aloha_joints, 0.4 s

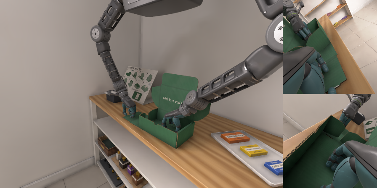R joints -9 39 -76 89 34 -16 -43, 35 -80 797, -1 0 -100, -4 100 0, 43, tips 15 15 124, 24 73 125, 6 73 124, -10 42 60. L joints -27 45 -55 79 -48 19 30, -12 211 779, 1 -10 -99, -4 99 -10, 25, tips 16 -18 107, 17 -72 108, 6 -44 74, -10 -40 66. Torso joints 721. Base. Camera -508 -445 1185, 65 71 -29, 74 -67 3
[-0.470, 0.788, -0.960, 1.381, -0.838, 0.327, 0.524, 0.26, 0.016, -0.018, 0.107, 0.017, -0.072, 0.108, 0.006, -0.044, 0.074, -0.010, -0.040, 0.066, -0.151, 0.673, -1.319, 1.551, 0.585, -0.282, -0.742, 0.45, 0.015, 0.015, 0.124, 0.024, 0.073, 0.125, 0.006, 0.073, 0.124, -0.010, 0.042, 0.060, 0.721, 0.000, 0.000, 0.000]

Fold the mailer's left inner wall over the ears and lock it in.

[-0.470, 0.786, -0.958, 1.385, -0.834, 0.349, 0.516, 0.10, 0.017, -0.024, 0.107, 0.016, -0.072, 0.107, 0.006, -0.044, 0.074, -0.010, -0.040, 0.066, -0.130, 0.670, -1.349, 1.518, 0.615, -0.246, -0.759, 0.29, 0.015, 0.026, 0.123, 0.024, 0.072, 0.125, 0.006, 0.073, 0.124, -0.010, 0.042, 0.058, 0.719, 0.000, 0.000, 0.000]
